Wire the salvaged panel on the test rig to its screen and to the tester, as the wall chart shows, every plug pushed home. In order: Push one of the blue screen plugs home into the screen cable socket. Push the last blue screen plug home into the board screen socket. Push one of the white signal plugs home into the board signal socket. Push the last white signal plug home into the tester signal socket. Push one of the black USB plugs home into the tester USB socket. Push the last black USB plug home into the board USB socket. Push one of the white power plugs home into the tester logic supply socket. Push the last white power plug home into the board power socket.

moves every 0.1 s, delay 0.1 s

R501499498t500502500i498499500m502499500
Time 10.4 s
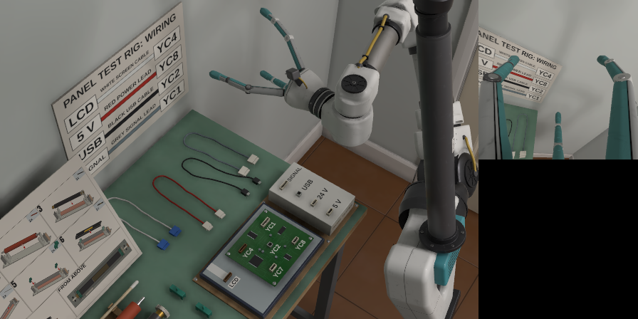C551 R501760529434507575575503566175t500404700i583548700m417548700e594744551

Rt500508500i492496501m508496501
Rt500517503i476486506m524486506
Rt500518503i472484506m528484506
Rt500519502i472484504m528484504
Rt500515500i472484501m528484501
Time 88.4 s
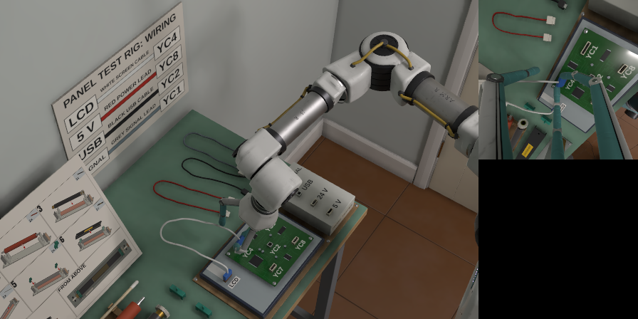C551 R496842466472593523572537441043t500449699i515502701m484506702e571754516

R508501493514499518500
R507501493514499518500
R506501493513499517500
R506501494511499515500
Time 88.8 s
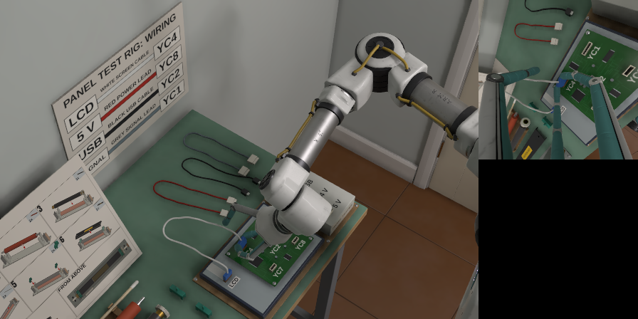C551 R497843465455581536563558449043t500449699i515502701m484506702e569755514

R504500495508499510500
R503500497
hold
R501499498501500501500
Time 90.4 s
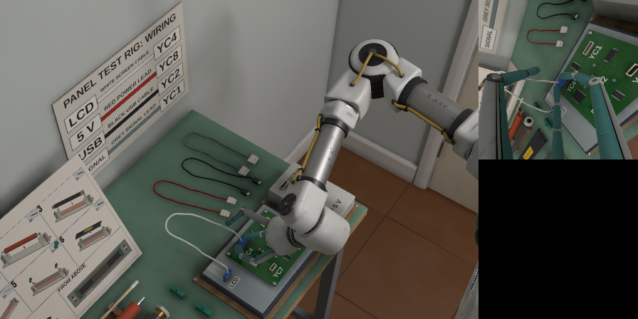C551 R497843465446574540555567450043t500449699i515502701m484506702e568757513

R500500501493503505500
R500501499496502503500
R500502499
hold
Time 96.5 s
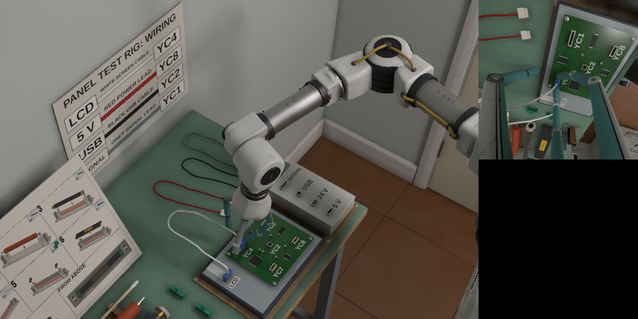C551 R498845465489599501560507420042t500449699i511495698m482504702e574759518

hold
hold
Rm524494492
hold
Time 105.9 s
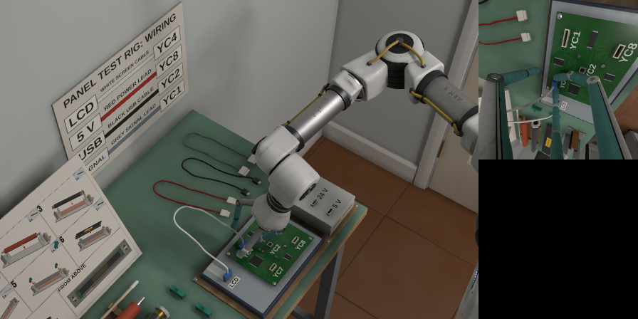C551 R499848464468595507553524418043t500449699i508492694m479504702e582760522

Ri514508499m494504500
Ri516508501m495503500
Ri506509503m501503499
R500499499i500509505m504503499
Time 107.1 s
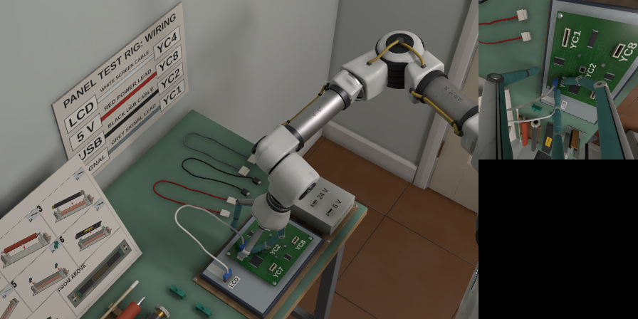C551 R499848464468595506553523418050t500449699i516511698m478511700e582760522

R501503501501499499500i532494501
R498501502501496496500i529499500
R494497503502492492500i523505502
R491494503502489489500i510515504
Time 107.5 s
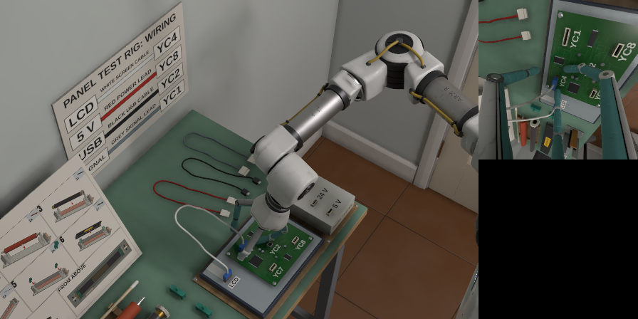C551 R499847464471596506556522420064t500449699i539501697m478511700e581759521

R489492503502487488500i493520505
R489491502501486488500i479512504
R489490501501486488500i476505501
R489489501501487488500i484499500
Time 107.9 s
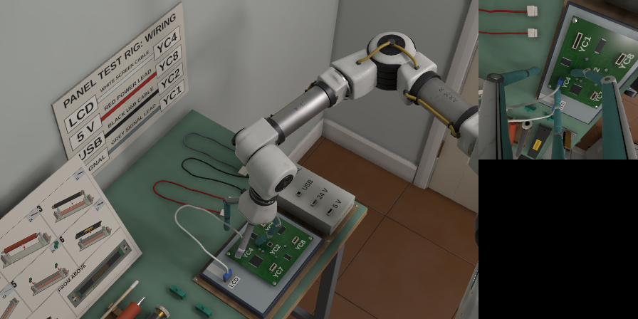C551 R497846466484599505569515430057t500449699i523518702m478511700e575757518

R489489501501487488500m500501500
R492491500501491491500
Ri498500500
Ri492503500
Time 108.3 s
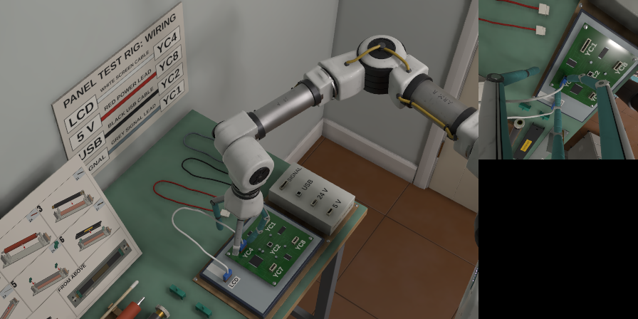C551 R495843466494600504578507438055t500449699i518519702m478511700e570756515

Ri488505500
Ri485505499
Ri487504499
hold
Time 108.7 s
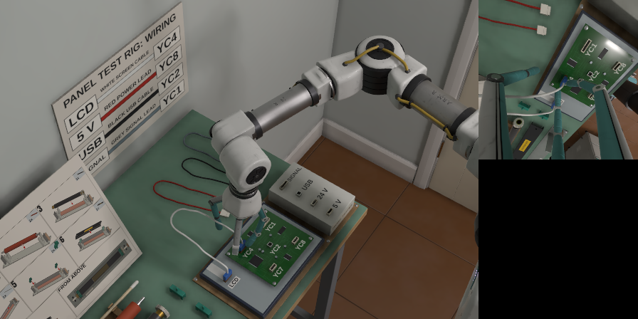C551 R494843466494600504578507438055t500449699i503525702m478511700e569756514

hold
hold
hold
hold
hold
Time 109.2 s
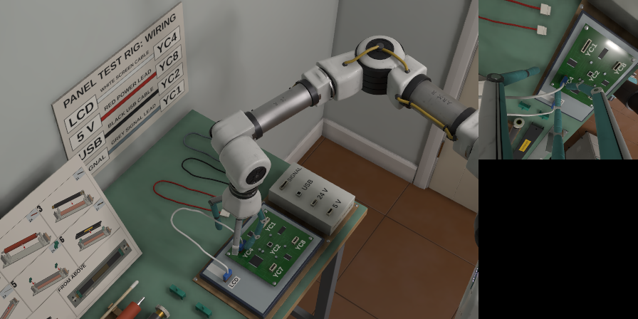C551 R494843466494600504578507438055t500449699i500527702m479512700e569756514

hold
Rm501501500
hold
R502495498
R503491497
R503490497
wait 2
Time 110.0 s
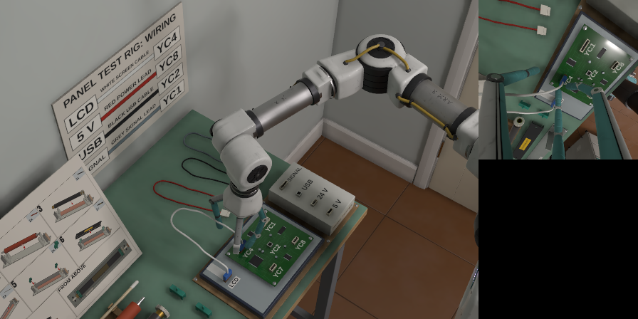C551 R495841466494600504578507438055t500449699i500527702m479512700e570755515

hold
hold
Ri517492499
Ri520488499
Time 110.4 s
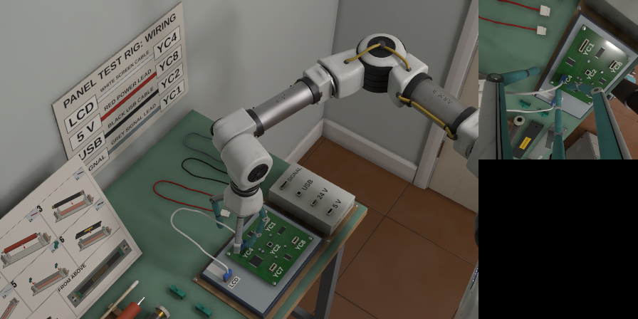C551 R495841466494600504578507438054t500449699i503524702m479512700e570755515

Ri518489498
Ri508494499
hold
hold
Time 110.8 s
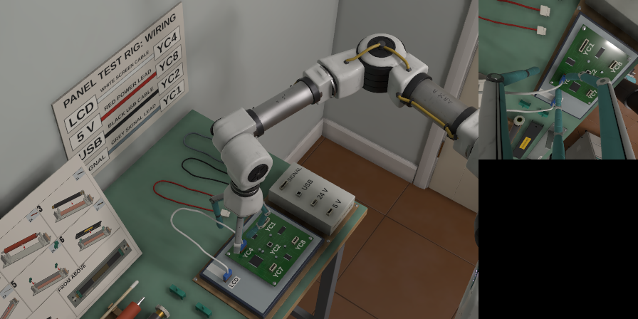C551 R495841466494600504578507438054t500449699i521512700m479512700e570755515

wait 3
R500501498501500499500
R500504498502500499500
R500506498503500498500
R500507498503500498500
R500505498
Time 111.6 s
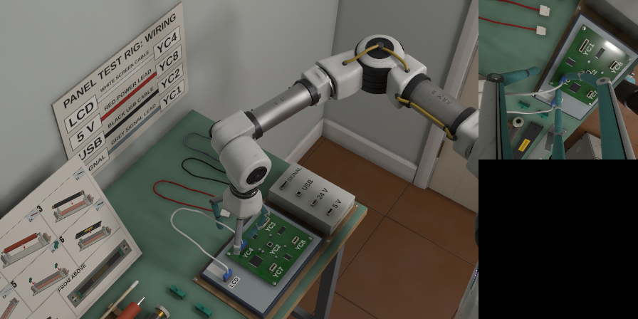C551 R495842466496600506578507438054t500449699i521512700m479512700e568755513

hold
R500500499501500500500
hold
hold
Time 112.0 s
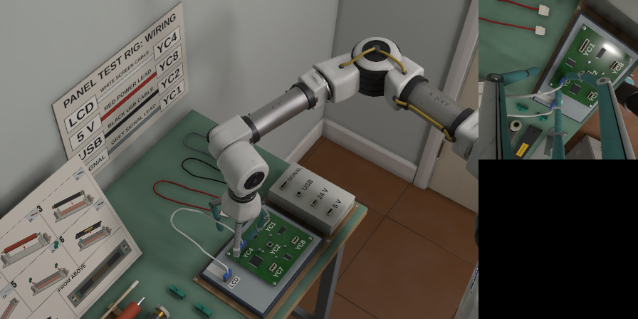C551 R495843466497600507579507439054t500449699i521512700m479512700e567756513

hold
Ri491494500m509494500
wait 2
Ri491496498m508496498
Ri486495496m512496497
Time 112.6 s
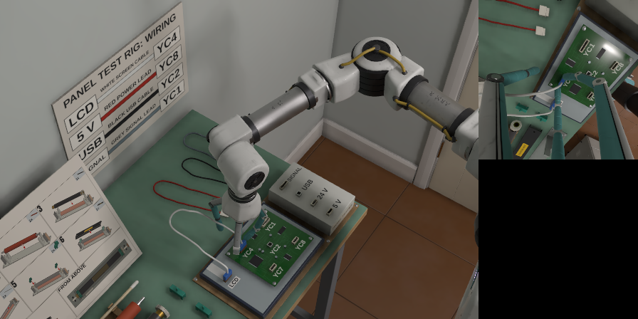C551 R495843466497600508579507439046t500449699i516508701m484508701e567756513

Ri482494494m516495495
Ri479494493m519495494
Ri478495492m521496493
Ri476496491m523497492
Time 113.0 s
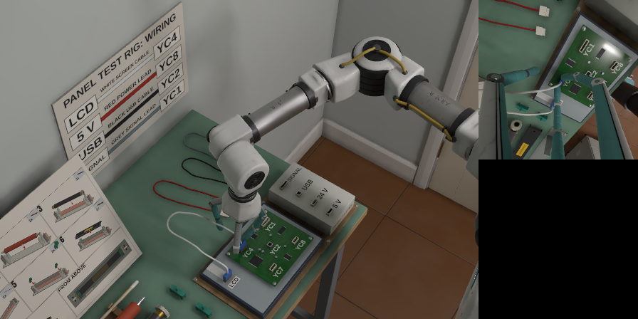C551 R495843466497600507579507438042t500449699i514506700m486506700e567755513

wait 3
R502501499
R503502498499500501500
R504503498
R504503498
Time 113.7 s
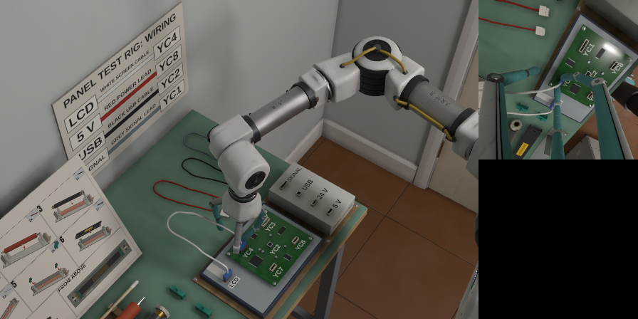C551 R495843466496600507578507438041t500449699i513505699m485505700e568756513

hold
Ri497504501m506504499
Ri495506501m510506498
Ri494508501m513508498
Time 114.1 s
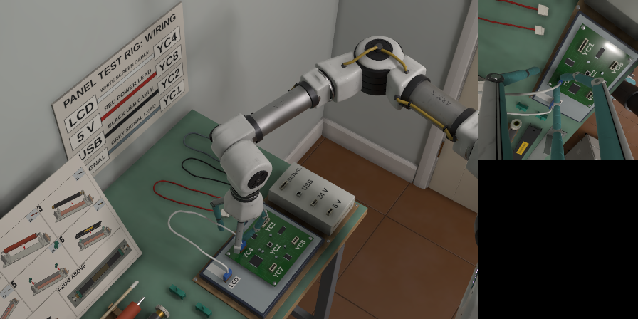C551 R496843465496600506578507438042t500449699i514506700m485506700e569756514

Ri491508500m515508497
Ri488506498m516506497
Ri484501496m517503497
R502504498
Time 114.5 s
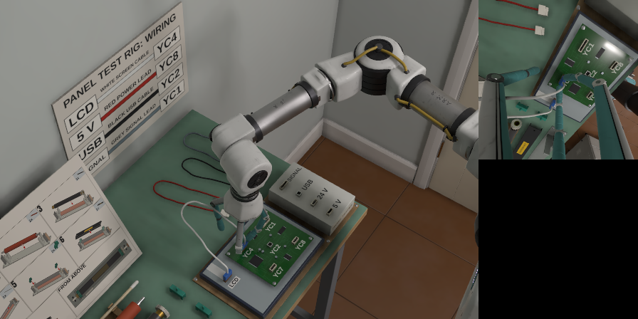C551 R496843465496600506578507438045t500449699i516511702m488510700e569756514

R502506498
R502508498
hold
Ri495494498m502495499
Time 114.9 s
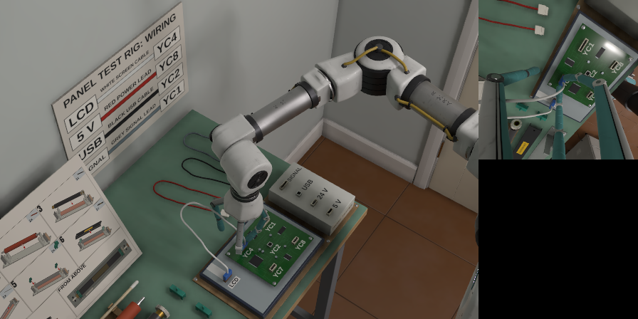C551 R496843465496600506578507438045t500449699i515511701m487510700e568756514

Ri491491496m503492498
Ri488489494m504490497
Ri485493494m506494497
Ri483497495m509498498
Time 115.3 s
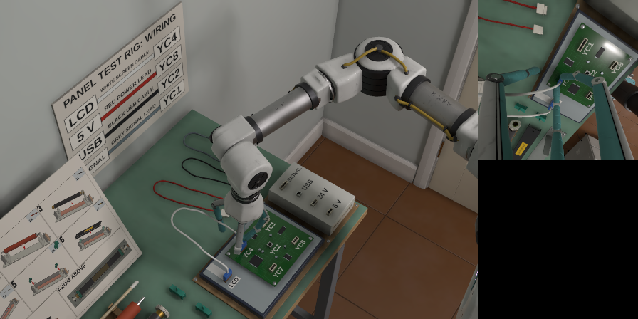C551 R496844465496600506578507438041t500449699i514502698m486501698e568756514

Ri481502497m512504500
R500504498
R502506497
hold
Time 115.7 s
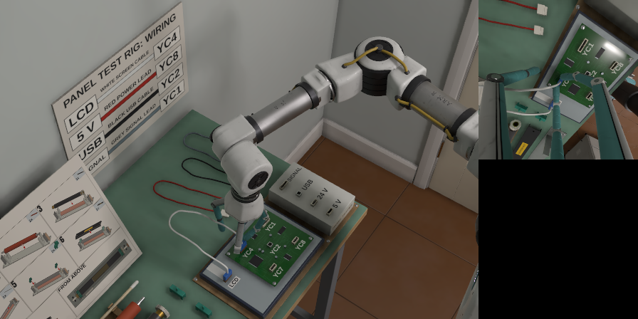C551 R496844465496600506578507438041t500449699i514504700m486503700e569756514

hold
Ri496506500m505507499
Ri494509500m508511499
Ri491511499m510514498
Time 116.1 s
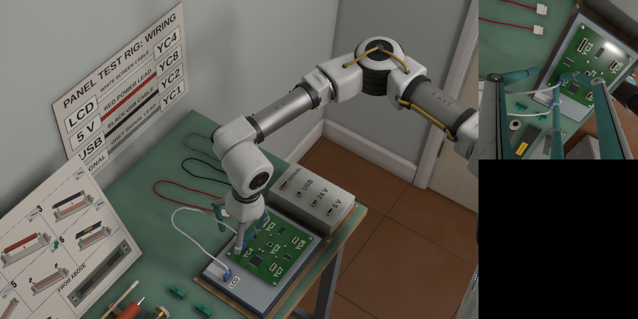C551 R496844465495600507578508438041t500449699i515505699m486504699e569756514

Ri488512499m512516499
Ri485511499m514515499
R503507497i482508499m516512500
hold
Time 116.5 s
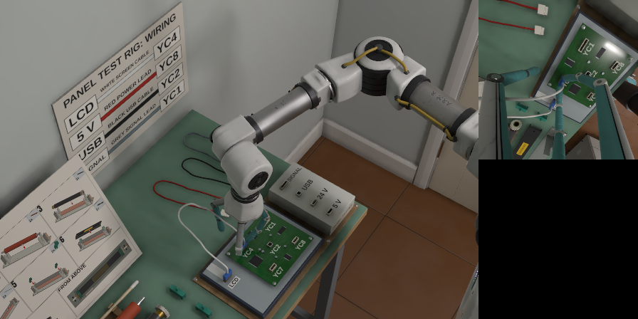C551 R496844465495600507578508438046t500449699i515512701m487512700e568756514

hold
hold
hold
hold
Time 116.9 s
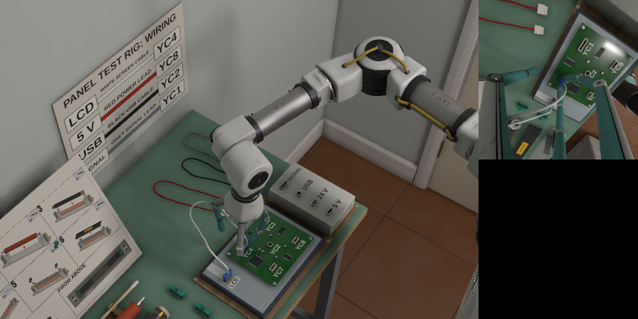C551 R496843465496600506578508438048t500449699i515514702m487514701e568756514

hold
hold
hold
hold
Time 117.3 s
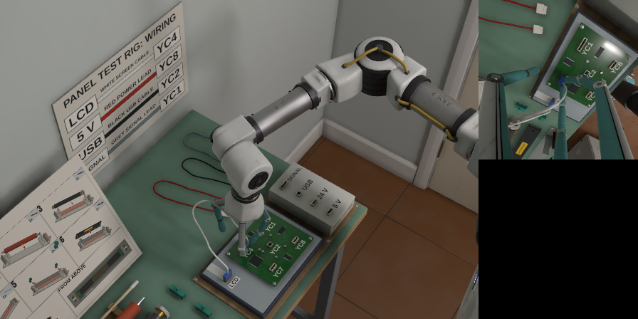C551 R497845465496600506578507438048t500449699i505518700m496521700e568757514

Rm492485499
hold
hold
Rm499492499
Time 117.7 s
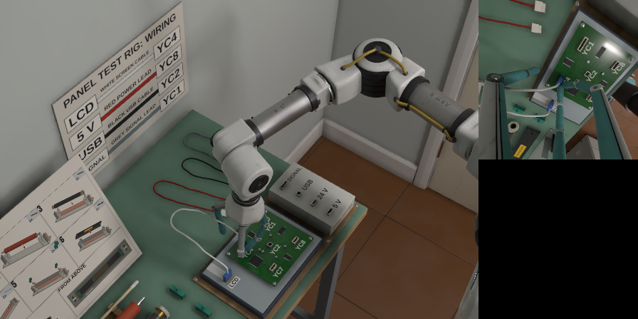C551 R497846465496600507578507438043t500449699i498517699m489510700e568757514

Rm499490498
Rm499487498
Rm499486497
Rm499486498
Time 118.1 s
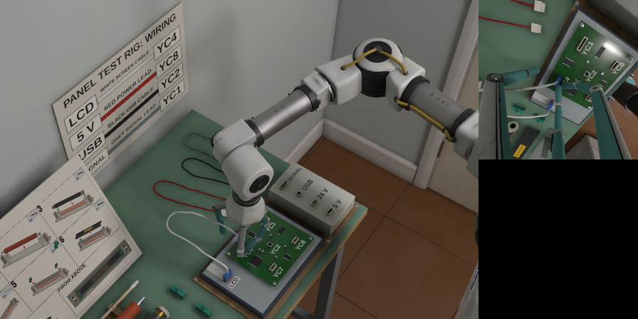C551 R497846465496600506579507439042t500449699i497517699m488506699e568757514

Rm500487498
R498499500500500501500
R498499500m500490499
Rm500492499
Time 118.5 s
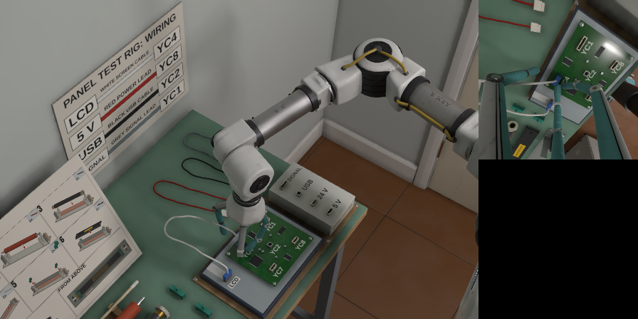C551 R497846464496600506579507439041t500449699i497517699m489505699e569757514

Rm500494500
Rm500495500
Rm500497500
Rm499497499
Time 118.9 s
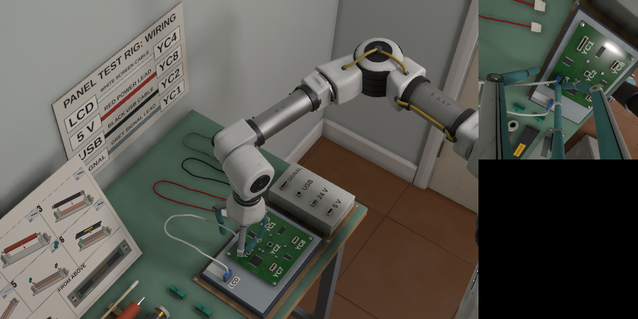C551 R497846465496600506579507439041t500449699i497517699m489506700e569757514

Rm499498499
Rm498497498
hold
Rm498496499
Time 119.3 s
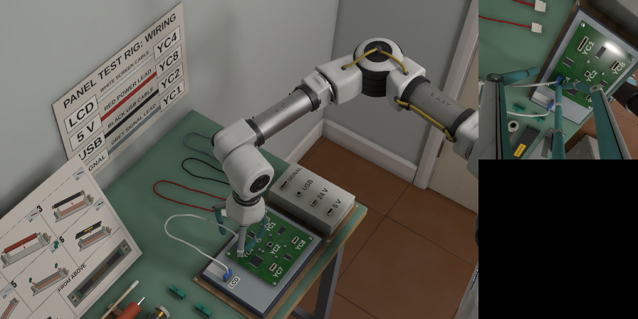C551 R497846465495600506579507439042t500449699i497517699m489507698e569757514

Rm498495501
R501498498m498494502
R503498497m499493502
R505497495m499493502
R506493494m499494501
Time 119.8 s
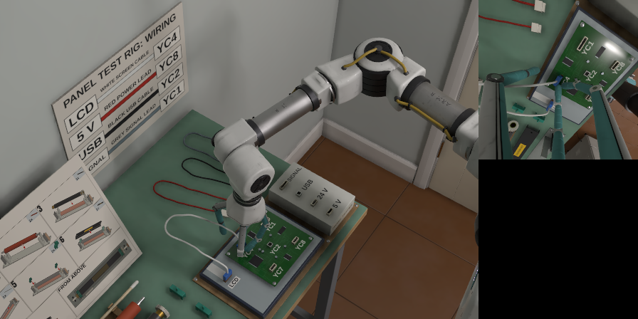C551 R497846464495600506579507439041t500449699i497517699m488505700e569757514

R506489494m499497499
R505483496m500501497
R503481497m501506496e504489503
Rm501505499
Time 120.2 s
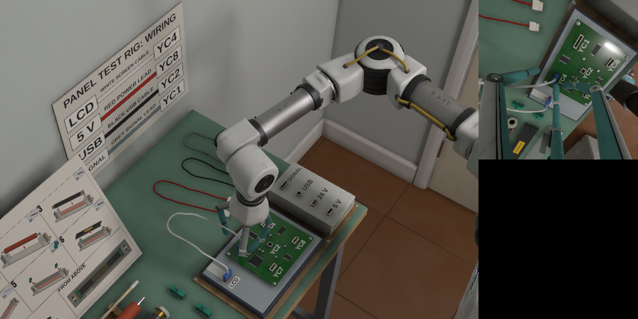C551 R499842463495600506579508439041t500449699i497517699m488503699e570755515

Rm500503501
hold
R500498499
hold
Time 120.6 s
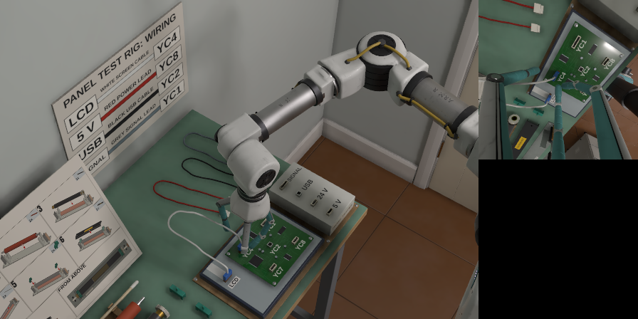C551 R499840463495600506579508439042t500449699i497517699m488507699e570753515

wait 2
Ri507494501m494503500
Ri523495501m490505500
hold
Ri516501500m495503500
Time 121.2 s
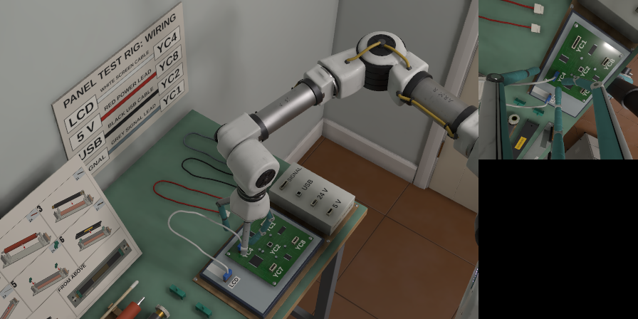C551 R499840463495600506579507439049t500449699i516511700m480511699e570753514

hold
hold
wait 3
R497501501
R493503503501500499500
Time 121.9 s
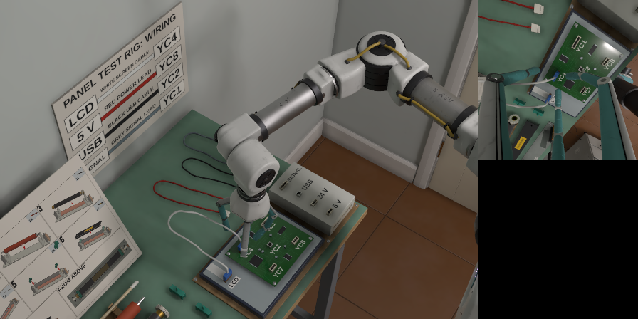C551 R499840463495600506579508439054t500449699i521512699m479512699e570753514

R489505505
R488507506502500498500
R492507504
R496507502
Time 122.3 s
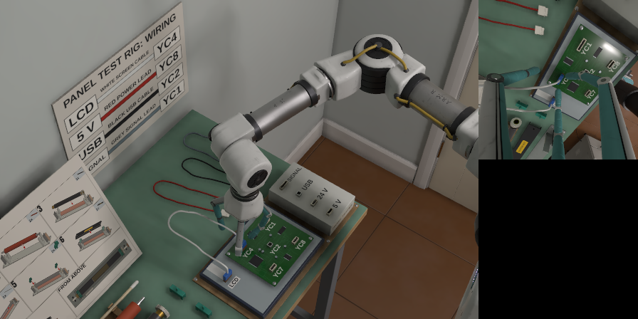C551 R495842465497600507579507439054t500449699i521512699m479512699e567754513

R499505500
hold
hold
hold
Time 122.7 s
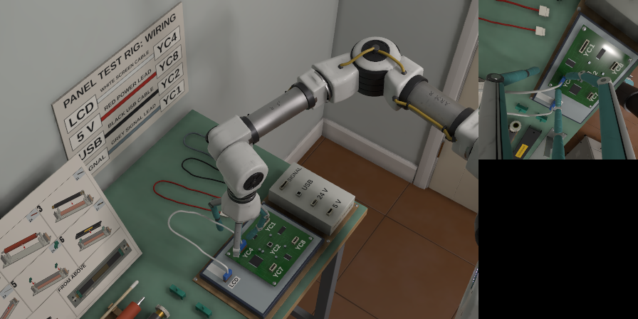C551 R495843466497600508579507439054t500449699i521512699m479512699e567755512

hold
Ri490494500m510494500
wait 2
Ri492496499m508496499
Ri487495498m512495498
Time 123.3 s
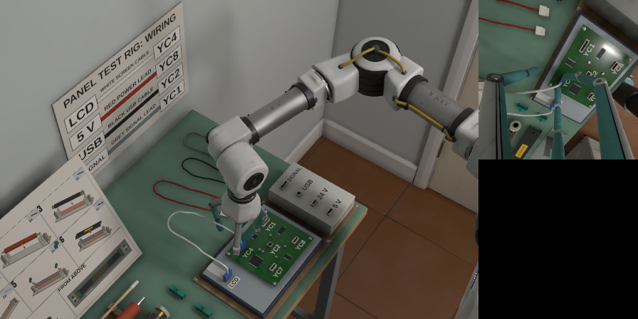C551 R495843466497600508579507439045t500449699i516508701m484508700e567755512

Ri484493496m516495497
Ri480493494m519495495
Ri478494492m521496493
Ri477497491m522498491
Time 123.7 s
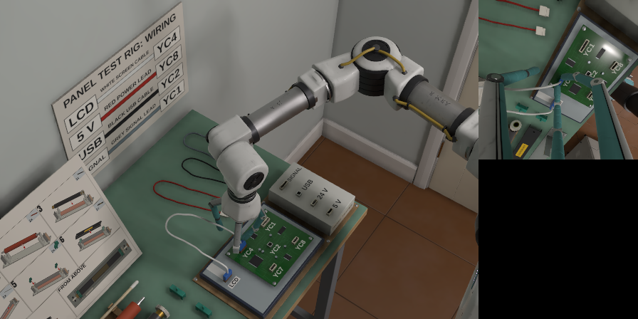C551 R495843466497600508579507439041t500449699i514505701m486505701e567755512

hold
hold
hold
hold
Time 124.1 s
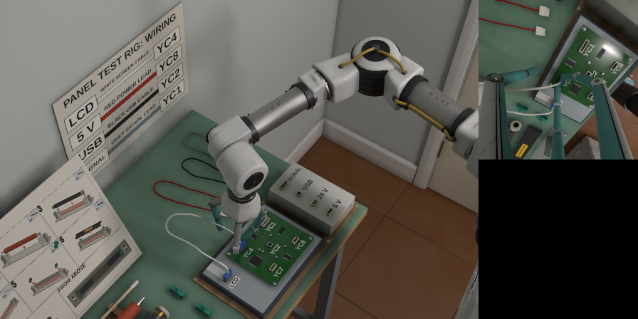C551 R495843466497600508579507439041t500449699i514505700m486506700e567755512

hold
R502501499499500501500
R503500498498500502500
R504500498
R505500498498500502500
hold
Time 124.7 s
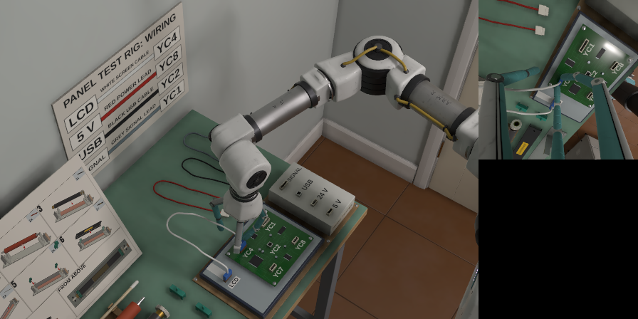C551 R496843466495600506578507438041t500449699i514505700m486505700e569755514

hold
hold
hold
hold
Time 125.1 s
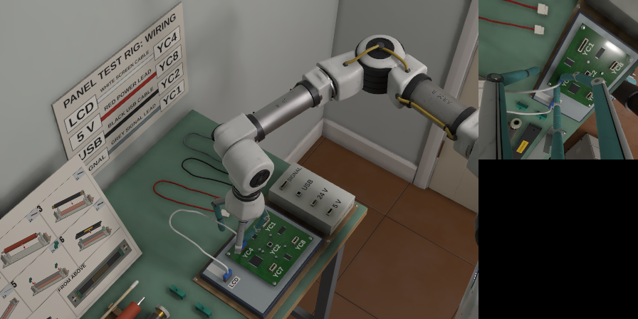C551 R496843465495600505578508439041t500449699i514504700m486505700e570756514

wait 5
R501502498
R502504498
R502506498
R502507498i496505500m505504500
Ri494508500m508507500
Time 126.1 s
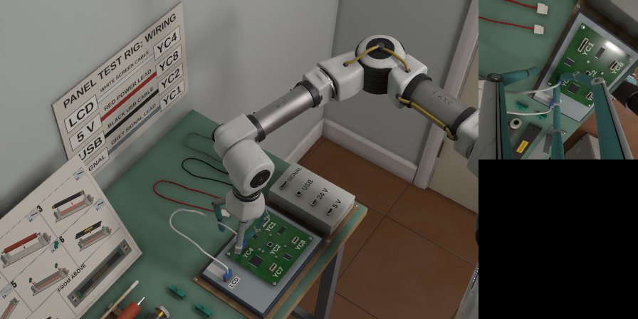C551 R496843465495600505578508439041t500449699i514503699m486504699e570756514

Ri491510500m510509500
R501503499i488511500m512510500
R501501499i484510499m513509499
Ri481507498m515508499
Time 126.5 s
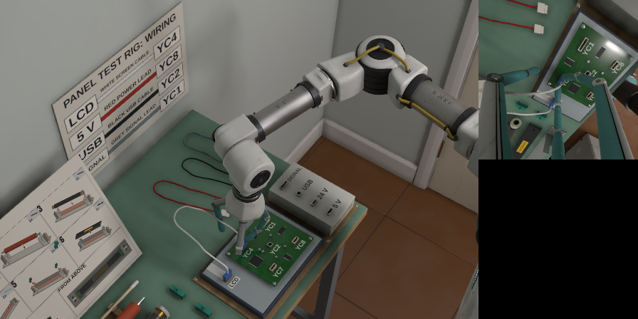C551 R496843465494600505578508438044t500449699i515509701m487509700e569756514

hold
hold
hold
hold
